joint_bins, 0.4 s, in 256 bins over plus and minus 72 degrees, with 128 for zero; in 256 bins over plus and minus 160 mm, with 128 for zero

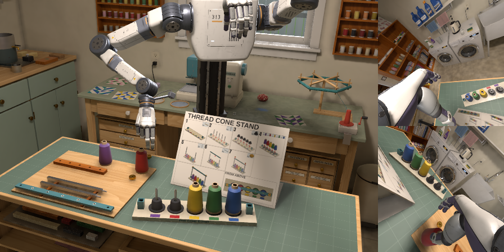R joints -37 61 -8 128 6 -49 63, 337 -341 156, 1 0 -100, 99 -11 1, 62, tips 15 8 125, 24 85 126, 7 85 126, -10 40 66, -21 39 59. L joints 111 2 -77 78 72 -98 73, 557 -96 635, 0 0 -100, -100 0 0, 96, tips 15 12 123, 21 -106 124, 4 -106 125, -13 -107 122, -28 -104 102. Torso joints 926. Base. Camera 1734 -420 840, -90 15 -40, 16 99 2

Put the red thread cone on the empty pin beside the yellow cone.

111 129 139 123 122 139 136 166 128 128 128 128 128 128 128 128 128 128 128 128 128 128 128 128 128 128 128 128 128 128 255 128 128 128 128 128 128 128 128 128 128 128 128 128 128 128 127 128 128 128
